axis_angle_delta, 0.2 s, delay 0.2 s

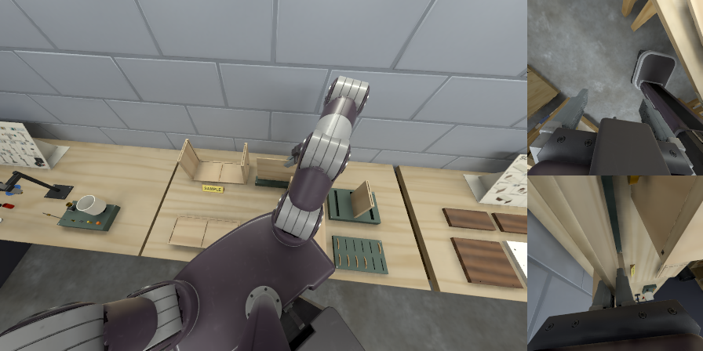R 327 -407 1012, 38 43 -82, -76 65 -1, 10. L 104 462 1080, 0 0 -100, 1 -100 0, 94. Base. Head -34 60. Camera -5 -38 1734, 41 -28 -87, -57 -82 0

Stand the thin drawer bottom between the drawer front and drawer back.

right position: 0.7 -0.3 1.5; rotation: 0.98 -0.18 -0.05 0.1; gripper: 0.0
left position: 0.0 -0.1 0.0
base: 0.0 0.0 0.0
